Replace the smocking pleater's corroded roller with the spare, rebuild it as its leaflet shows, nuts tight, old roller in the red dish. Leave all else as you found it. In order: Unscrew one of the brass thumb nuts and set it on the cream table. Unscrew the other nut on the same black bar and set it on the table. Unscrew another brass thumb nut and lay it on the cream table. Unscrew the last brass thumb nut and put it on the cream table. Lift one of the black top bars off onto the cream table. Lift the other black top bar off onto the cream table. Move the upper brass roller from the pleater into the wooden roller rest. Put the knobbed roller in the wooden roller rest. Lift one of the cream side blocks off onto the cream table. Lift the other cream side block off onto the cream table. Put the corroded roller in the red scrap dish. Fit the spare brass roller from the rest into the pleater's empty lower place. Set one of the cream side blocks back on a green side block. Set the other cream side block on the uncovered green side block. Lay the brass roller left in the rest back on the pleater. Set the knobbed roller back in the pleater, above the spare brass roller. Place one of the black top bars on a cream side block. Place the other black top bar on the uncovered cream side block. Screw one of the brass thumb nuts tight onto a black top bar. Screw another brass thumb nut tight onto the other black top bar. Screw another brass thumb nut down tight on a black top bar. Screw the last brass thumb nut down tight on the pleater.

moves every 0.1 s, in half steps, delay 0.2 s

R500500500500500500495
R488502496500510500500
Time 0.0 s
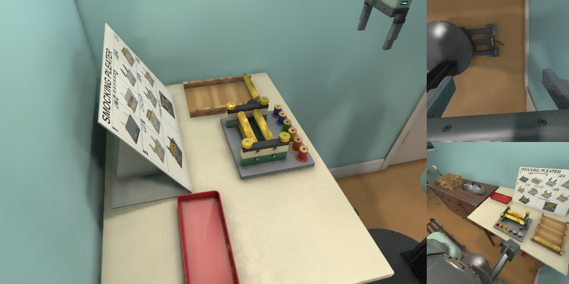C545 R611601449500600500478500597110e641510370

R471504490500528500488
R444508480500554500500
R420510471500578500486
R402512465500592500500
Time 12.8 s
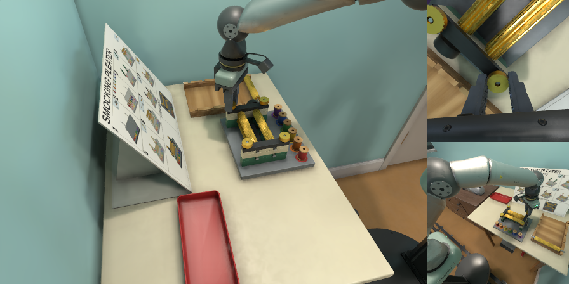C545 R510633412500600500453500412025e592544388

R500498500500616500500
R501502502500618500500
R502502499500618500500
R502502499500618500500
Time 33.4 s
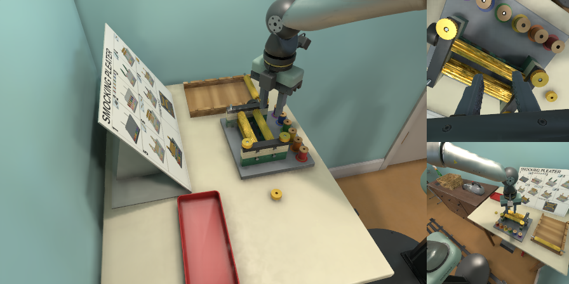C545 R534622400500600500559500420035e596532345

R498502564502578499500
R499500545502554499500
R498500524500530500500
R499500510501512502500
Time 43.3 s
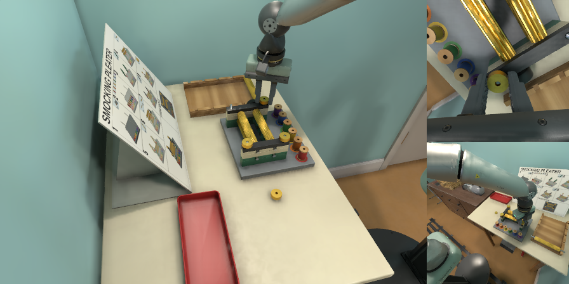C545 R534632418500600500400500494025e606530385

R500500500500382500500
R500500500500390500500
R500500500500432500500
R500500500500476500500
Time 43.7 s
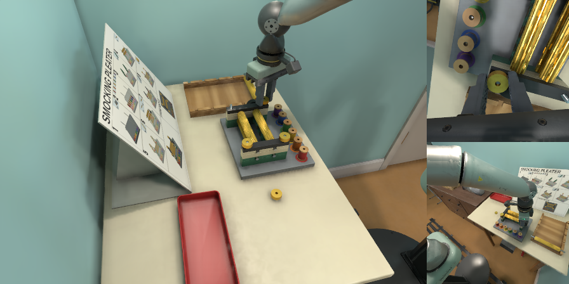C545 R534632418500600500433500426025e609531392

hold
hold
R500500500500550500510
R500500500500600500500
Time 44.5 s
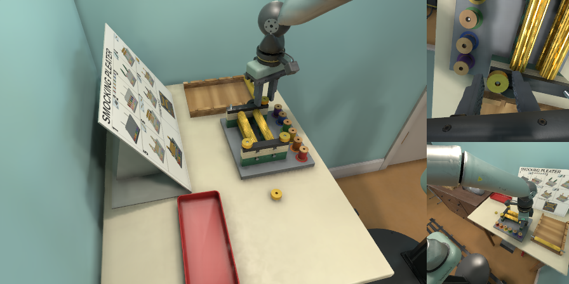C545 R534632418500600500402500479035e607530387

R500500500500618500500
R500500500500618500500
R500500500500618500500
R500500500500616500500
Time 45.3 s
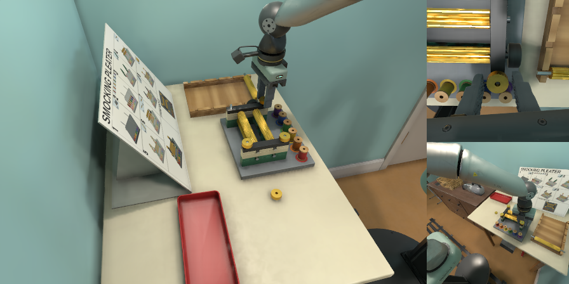C545 R534633418500600500490500599035e600530374

R501500502500618500500
R500500500500618500500
R499502498500618500500
R502500499500618500500
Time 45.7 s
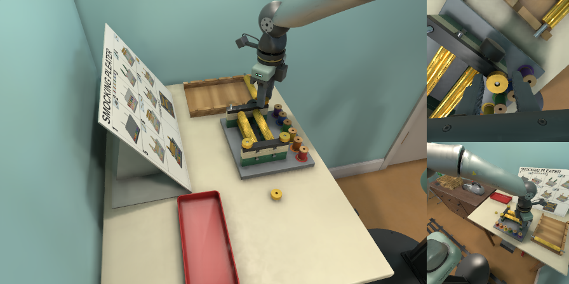C545 R534633418500600500572500570035e596532367

R500500500500618500500
R500500500500616500500
R500500500500616500500
R500500500500618500500
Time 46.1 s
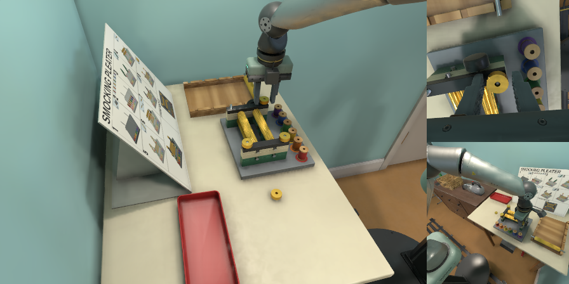C545 R534632418500600500597500476035e593535361

R500500500500618500500e477524465
R500500500500602500465
R500500500500518500500
R500500500500428500500
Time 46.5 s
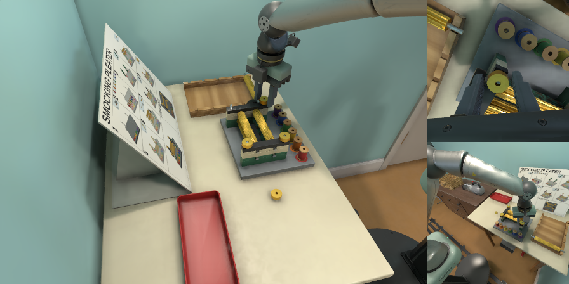C545 R534632418500600500546500411024e588539354

R501500502500388500500
R500500500500382500500
R500500500500382500500
R500500500500382500500
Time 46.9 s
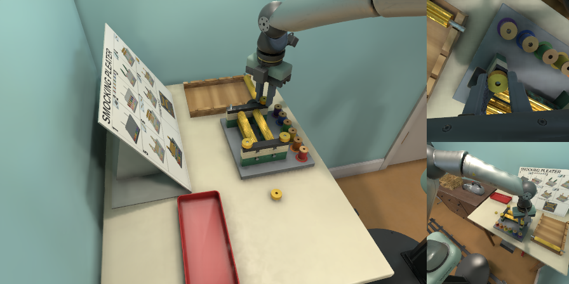C545 R534632418500600500592500461023e592536359

R500500500500382500500
R500500500500382500500
R500500500500382500500
R500500500500382500500
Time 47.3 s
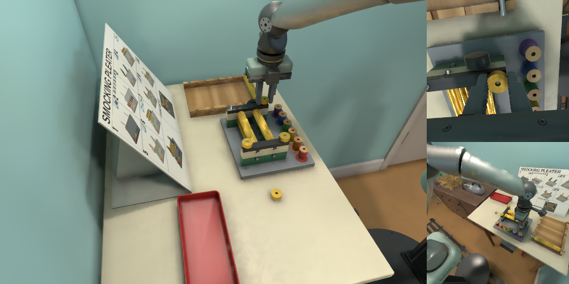C545 R534632418500600500592500538023e596532366

R500500500500382500500
R500500500500382500500
R500500500500382500500e512496523
R500500500500384500500
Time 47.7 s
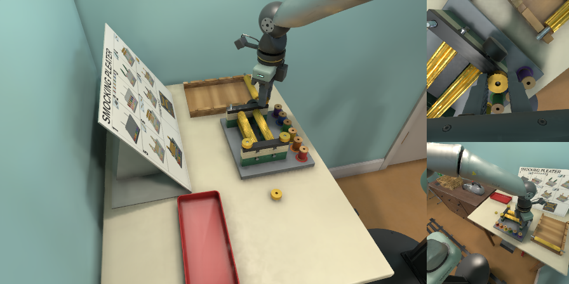C545 R534632418500600500517500599023e600530373

R500500500500382500500
R500500500500382500500
R500500500500382500500
R500500500500382500500
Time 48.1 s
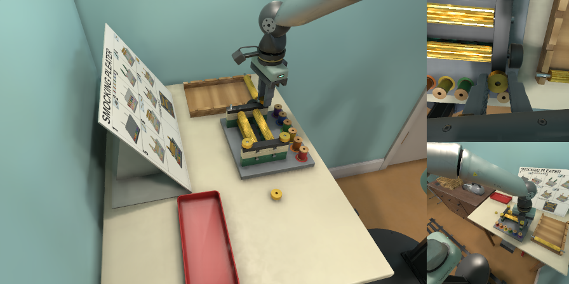C545 R534632418500600500442500582023e603530379

R500500500500382500500
R500500500500382500500
R500500500500382500500
R500500500500384500500
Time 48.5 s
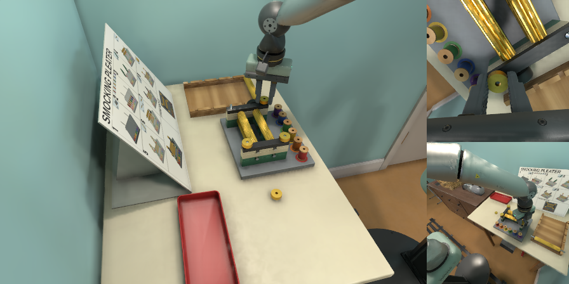C545 R534632418500600500400500505023e606530385

R500500500500382500500
R500500500500390500500
R500500500500432500500
hold
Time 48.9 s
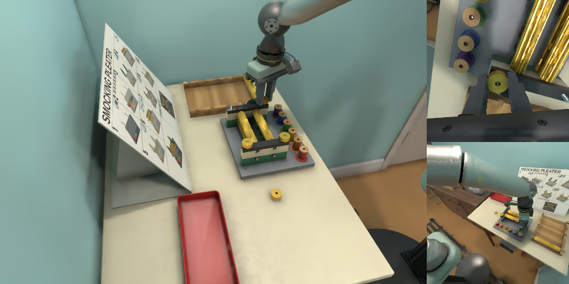C545 R534632418500600500440500420023e609531392

R500500500500496500500
hold
hold
R500500500500550500512
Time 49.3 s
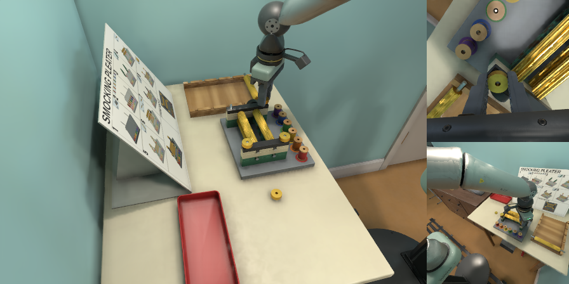C545 R534632418500600500449500414023e609531393

R500500500500600500500
R500500500500618500500
R500500500500618500500
R500500500500618500500
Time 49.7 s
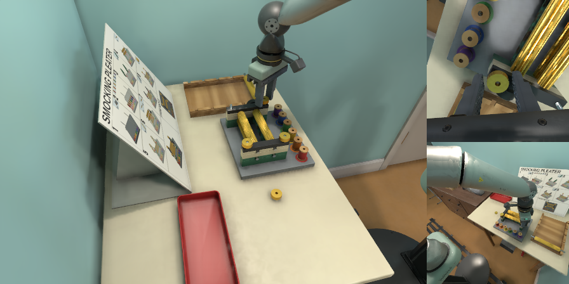C545 R534632418500600500415500447035e608530388

R500500500500618500500
R500500500500618500500
R500502500500618500500e481502465
R500500500500618500500
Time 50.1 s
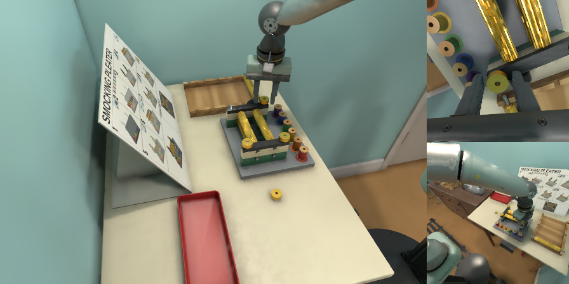C545 R534632418500600500410500544035e605530382

R500500500500618500500
R500500500500618500500
R500502500499618498500
R500500500499616498500
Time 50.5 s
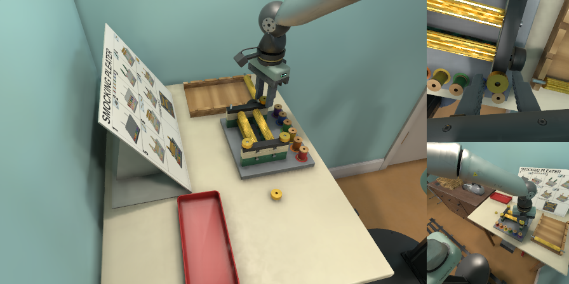C545 R534632418499600500468500595035e601530375

R500500500500616500500
R500500500500618500500
R500500500500618500500
R500500500500618500500
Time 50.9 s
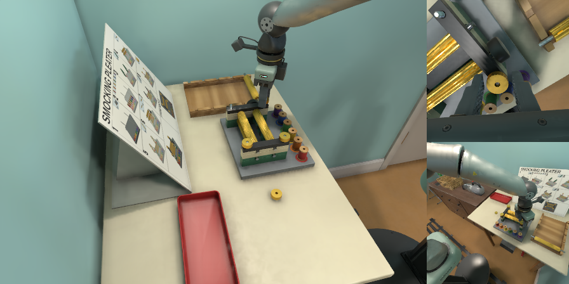C545 R534632418500600500554500584035e597532369

R502500499500618500500
R500500500500618500500
R500500500500618500500
R500500500500618500500e477520465
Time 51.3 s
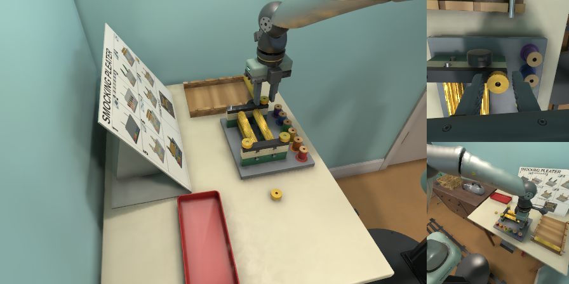C545 R534632418500600500600500498035e594534362

R500502500500616500500
R499502498500616500500
R501500502500602500465
R500500500500518500500
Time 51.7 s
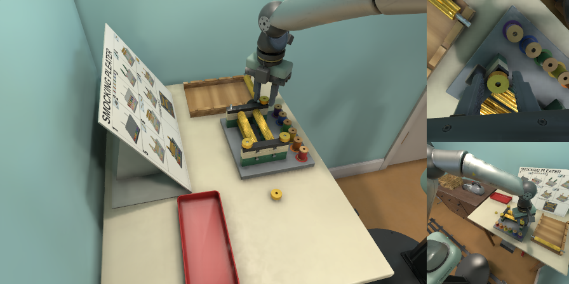C545 R534632418500600500561500421035e589538355

R500500500500430500500
R500500500500388500500
R500500500500380500500
R500500500500382500500
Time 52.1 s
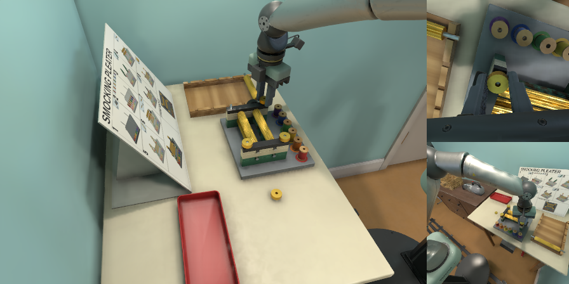C545 R534632418500600500581500442025e591537358

R500500500500382500500
R500500500500382500500
R500500500500382500500
R500500500500382500500
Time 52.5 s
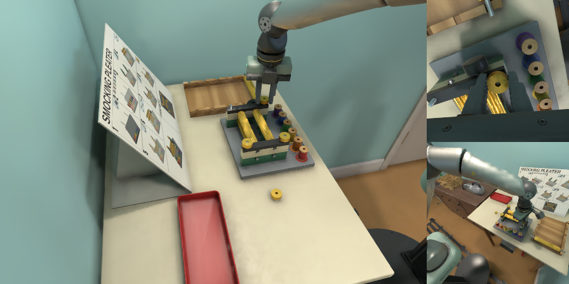C545 R534632418500600500599500517025e595533365

R500500500500382500500e514492524
R500500500500382500500
R500500500500382500500
R500500500500382500500
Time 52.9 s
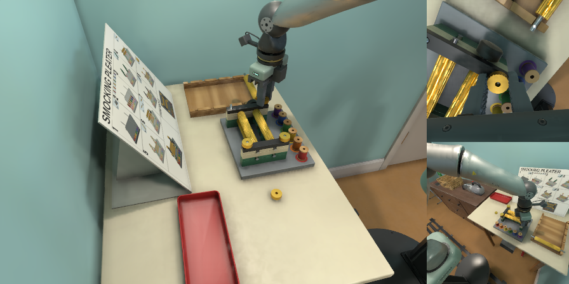C545 R534632418500600500548500587025e599531371

R500500500500382500500
R500500500500382500500
R500500500500384500500
R500498500500382500500
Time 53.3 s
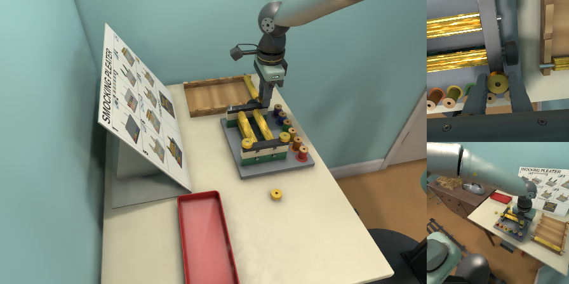C545 R534632418500600500452500588025e602530377

R500498500500382500500
R500498500500382500500
R500498500500382500500
R500498500500382500500
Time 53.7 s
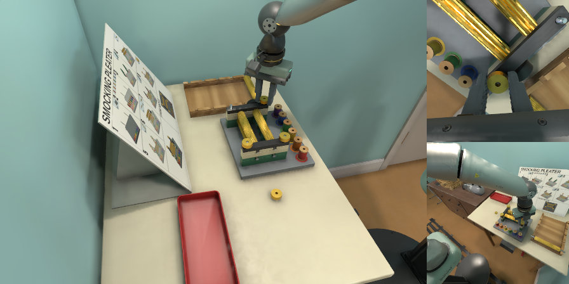C545 R534632418500600500404500528025e605530384

R500498500500382500500
R500498500500382500500
R500498500500390500500
R500498500500432500500
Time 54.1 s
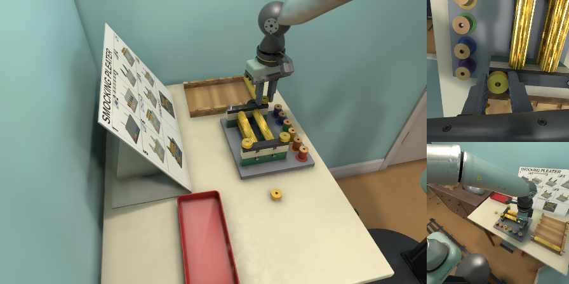C545 R534632418500600500419500442025e609530390

hold
hold
R500498500500500500500
hold
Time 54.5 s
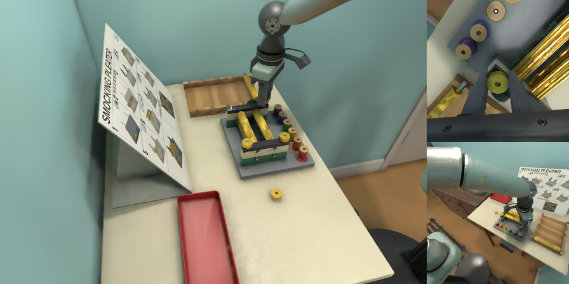C545 R534632418500600500449500414025e610531393

R500498500500508500510
R500500500500550500500
R500500500500594500500e486494469
R500500500500614500500
R500500500500618500500
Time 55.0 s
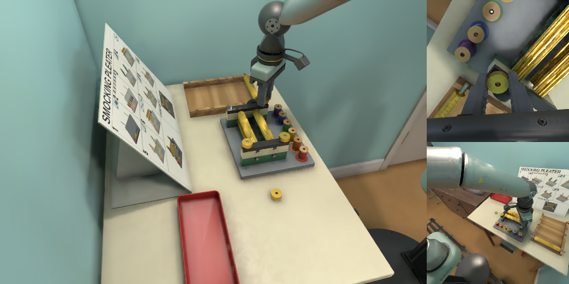C545 R534632418500600500428500430025e608530389

R500500500500618500500
R500500500500618500500
R500500500500618500500
R500500500500618500500
